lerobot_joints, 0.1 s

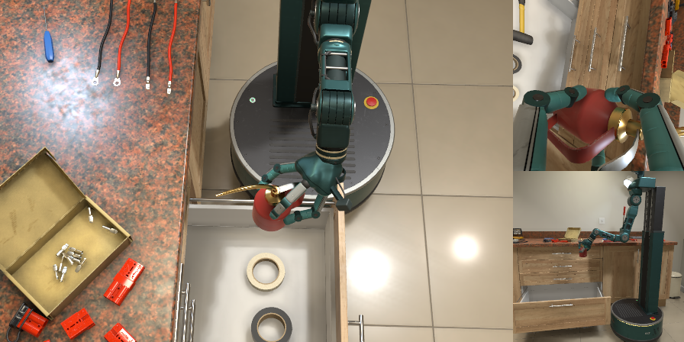R joints 3 9 100 0 -74 81, 559 -115 867, 49 -65 -58, -31 -75 59, 60, tips 0 -27 150, 16 9 150, -59 34 152. Torso joints 688. Camera 1060 -140 2096, -43 -2 -90, -3 100 0
{"j1.pos": 2.8, "j2.pos": 8.6, "j3.pos": 100.2, "j4.pos": 0.5, "j5.pos": -73.9, "j6.pos": 81.3, "grip.pos": 40, "thumb_x.pos": 0.0, "thumb_y.pos": -27.5, "thumb_z.pos": 150.4, "index_x.pos": 16.2, "index_y.pos": 9.4, "index_z.pos": 150.2, "middle_x.pos": -59.2, "middle_y.pos": 34.2, "middle_z.pos": 152.2, "t1.pos": 688.5}

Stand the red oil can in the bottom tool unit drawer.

{"j1.pos": 2.6, "j2.pos": 8.7, "j3.pos": 101.4, "j4.pos": 0.3, "j5.pos": -75.3, "j6.pos": 81.4, "grip.pos": 30, "thumb_x.pos": -2.0, "thumb_y.pos": -9.3, "thumb_z.pos": 143.1, "index_x.pos": -12.8, "index_y.pos": 8.3, "index_z.pos": 136.1, "middle_x.pos": -12.2, "middle_y.pos": 5.2, "middle_z.pos": 141.2, "t1.pos": 664.4}
